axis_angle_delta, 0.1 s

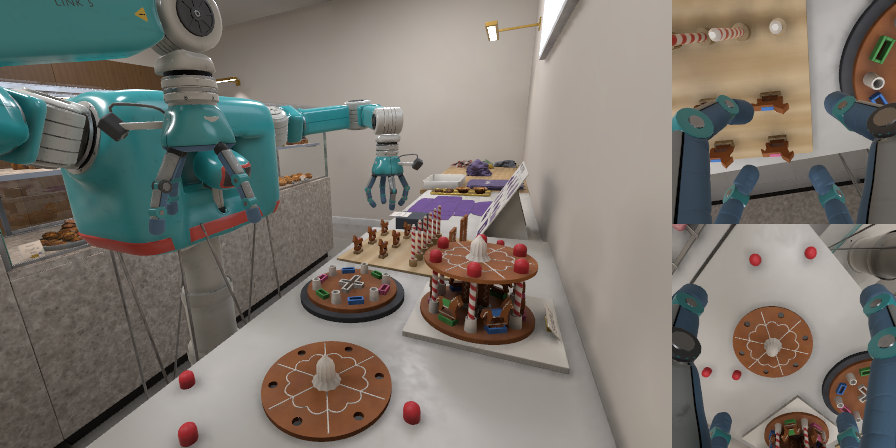R 335 -245 1136, 0 0 -100, 0 100 0, 126, tips 0 -73 123, 72 0 123, 0 72 123, -72 0 123. L 382 319 1031, -1 0 -100, 55 -83 0, 69, tips 0 45 124, 37 0 124, 0 -37 124, -37 0 124. Base. Camera 671 -537 1224, -45 85 -27, 89 45 -5

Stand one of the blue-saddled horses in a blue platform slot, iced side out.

right position: 0.0 -0.1 0.0; rotation: -0.89 0.45 0.03 0.2
left position: -1.6 2.4 -3.1; rotation: 0.00 0.01 1.00 6.0; gripper: 4.9; thumb: 0.0 -1.1 0.0; index: -1.3 0.0 0.0; middle: 0.0 1.3 0.0; ring: 1.3 0.0 0.0
base: 0.0 0.0 0.0
